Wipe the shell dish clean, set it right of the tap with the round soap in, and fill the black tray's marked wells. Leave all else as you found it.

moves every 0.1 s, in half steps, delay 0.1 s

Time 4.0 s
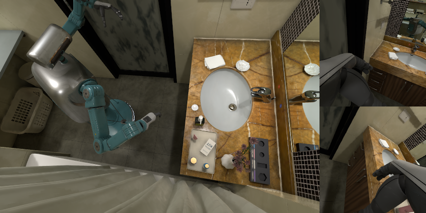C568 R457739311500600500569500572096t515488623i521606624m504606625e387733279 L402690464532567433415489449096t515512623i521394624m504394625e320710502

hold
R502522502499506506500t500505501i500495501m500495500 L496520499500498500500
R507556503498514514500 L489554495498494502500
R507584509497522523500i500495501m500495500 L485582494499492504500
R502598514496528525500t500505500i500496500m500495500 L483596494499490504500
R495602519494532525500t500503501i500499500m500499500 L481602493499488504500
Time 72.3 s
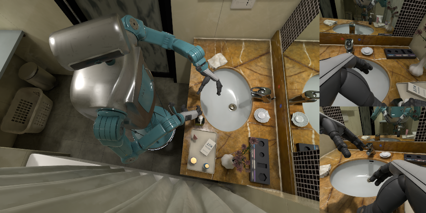C568 R514732325512571570597507476064t515507624i522586626m504586625e423724267 L540717337478570432403475505096t515512623i521394624m504394625e490707428

B500511416
B499511416
B499511417
B500510418
B500510418
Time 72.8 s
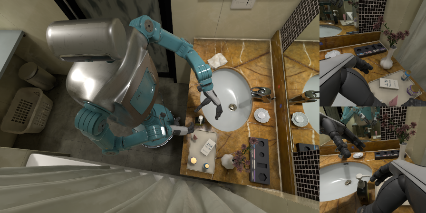C568 R504732304534571562584507447064t515507624i522586626m504586625e399724278 L532717307458570442410475536096t515512623i521394624m504394625e514707410

B499510420
B499510422
B500510425
B500510428
B499509431
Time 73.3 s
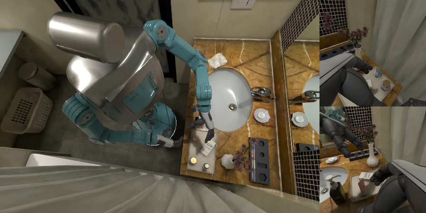C568 R489733288550571549565507424064t515507624i522586626m504586625e381724295 L517717283443570457425475561096t515512623i521394624m504394625e530707386

B499508433
B499508437
B500508441
B500507445
B500506450
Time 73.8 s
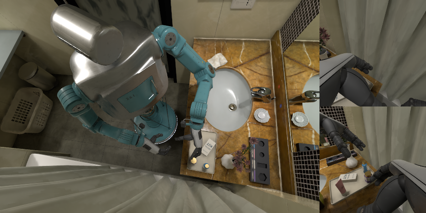C568 R474733279561571536545507411064t515507624i522586626m504586625e371724311 L500717268434570472441475577096t515512623i521394624m504394625e537707365

B499506455
B499505459
B500504464
B500504470
B500503475
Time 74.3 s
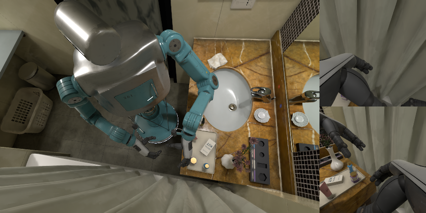C568 R463733275565571526531507405064t515507624i522586626m504586625e366724323 L488717260431570483453475585096t515512623i521394624m504394625e539707351

B499503480
B499502486
B500501492
hold
hold
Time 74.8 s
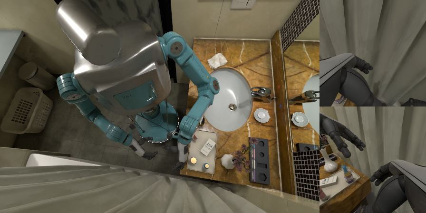C568 R460733274567571523527507404064t515507624i522586626m504586625e365724326 L484717258430570486457475587096t515512623i521394624m504394625e539707346

hold
L500502500500502498500m500501500
L499510494500510488500t500494501i500506501m500506500
L501518490501516478500t500489501i500511501m500512500
L514524488500518470500t500488501i500512501m500512500
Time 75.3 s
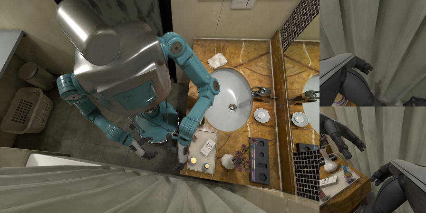C568 R460733275566571523527507404064t515507624i522586626m504586625e366724326 L484719257435576490461478590091t515506624i521401626m504400625e539706344

L527526488499518466500t500498500i500502500m500501500
L535524489499516464500t500490501i500506501m500502500
L533524489499516464500t500498500i500502500m500503500
L529524490499516464500t500496500i500503500
L529522490499516464500t500501499i500499499m500501500
